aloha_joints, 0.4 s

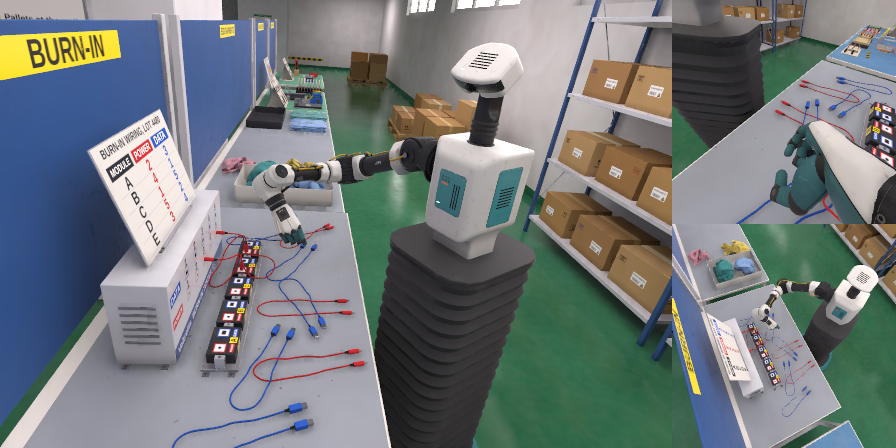R joints 3 64 102 107 -103 -47, 282 -386 965, -49 4 -87, 23 97 -9, 11, tips 17 29 106, 18 66 107, 6 43 75, -10 40 66, -22 39 60. Torso joints 402. Base. Camera 877 637 1619, -52 -73 -44, -84 54 8
[0.057, 1.121, 1.777, 1.868, -1.804, -0.814, 0.11, 0.017, 0.029, 0.106, 0.018, 0.066, 0.107, 0.006, 0.043, 0.075, -0.010, 0.040, 0.066, -0.022, 0.039, 0.060, 0.402, 0.000, 0.000, 0.000]

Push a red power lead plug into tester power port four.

[0.042, 1.141, 1.710, 1.950, -1.809, -0.921, 0.12, 0.017, 0.028, 0.106, 0.017, 0.065, 0.107, 0.006, 0.043, 0.075, -0.010, 0.040, 0.065, -0.021, 0.039, 0.060, 0.402, 0.000, 0.000, 0.000]
